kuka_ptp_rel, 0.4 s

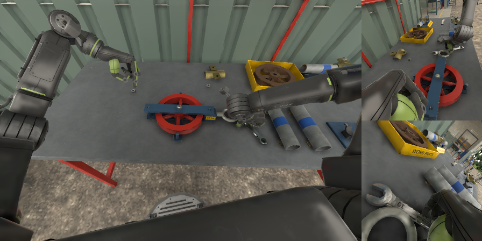R joints 108 54 -134 126 -121 99 -28, 381 -358 -3, 2 -11 -99, 21 -97 12, 13, tips 17 27 106, 18 66 108, 6 44 74, -10 40 66, -22 39 59. L joints 74 24 -44 68 101 -96 -15, 509 84 175, -43 -19 -88, -38 92 -1, 0, tips 21 -44 80, 17 -48 124, 6 -44 75, -10 -40 66, -22 -39 60. Torso joints 380. Base. Head -10 53. Camera 95 -13 480, 59 -11 -80, -18 -98 0

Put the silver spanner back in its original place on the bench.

R: PTP_REL {A1 -2.60, A2 1.01, A3 2.94, A4 -0.25, A5 -1.11, A6 1.46, A7 -0.90}
R: GRIP(0.0)
R: SET_thumb({thumb_x 0.1, thumb_y -1.8, thumb_z -3.0})
R: SET_index({index_x 1.1, index_y -5.2, index_z -4.0})
R: SET_middle({middle_x 0.0, middle_y 0.0, middle_z -2.1})
R: SET_ring({ring_x 0.0, ring_y 0.0, ring_z -2.0})
L: PTP_REL {A1 0.01, A2 -0.07, A3 -0.04, A4 -0.16, A5 -0.04, A6 0.01, A7 -0.10}
L: GRIP(0.2)
